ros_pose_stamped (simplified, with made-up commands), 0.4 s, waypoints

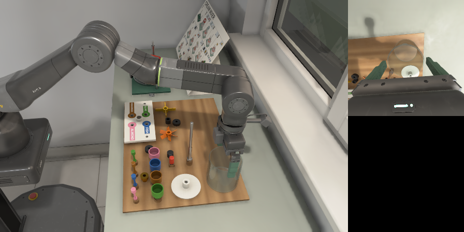R 765 -223 119, 0 0 -100, 0 -100 0, 110. Base. Camera 541 -761 773, 10 74 -66, 99 -12 0
pose: {position: {x: 0.7654, y: -0.2232, z: 0.1190}, orientation: {x: -1.000, y: 0.001, z: 0.001, w: 0.002}}
gripper: {position: 0.1100}
base: {forward: 0.0000, left: 0.0000, turn_left: 0.000}

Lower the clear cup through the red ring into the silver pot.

pose: {position: {x: 0.7649, y: -0.2228, z: 0.1075}, orientation: {x: -1.000, y: 0.001, z: 0.000, w: 0.002}}
gripper: {position: 0.1030}
base: {forward: -0.0001, left: 0.0000, turn_left: 0.000}
